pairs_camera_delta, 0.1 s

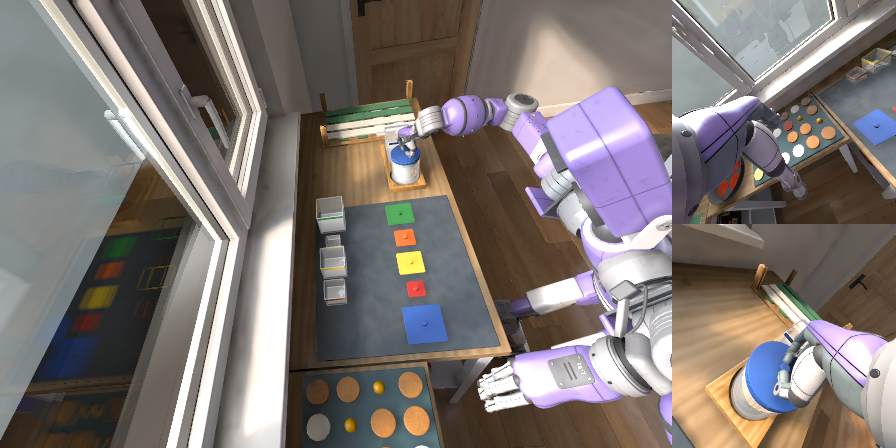R 255 -259 1183, 12 60 79, -39 -70 59, 4, tips 18 33 106, 19 59 108, 6 45 62, -10 43 56. L 289 246 498, 14 62 77, 99 -12 -8, 96, tips 15 12 123, 21 -106 124, 4 -106 125, -13 -107 122. Base. Camera 915, -13 -62 -77

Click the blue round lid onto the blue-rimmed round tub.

R: position x=+0 y=+0 z=-1 grip=-4 thumb thumb_x=+1 thumb_y=+8 thumb_z=-4 index index_x=+2 index_y=-9 index_z=-5 middle middle_x=+0 middle_y=+0 middle_z=+0 ring ring_x=+0 ring_y=+0 ring_z=+0 | L: position x=+0 y=+0 z=+0 | base forward=+0 left=+0 turn_left=+0.0
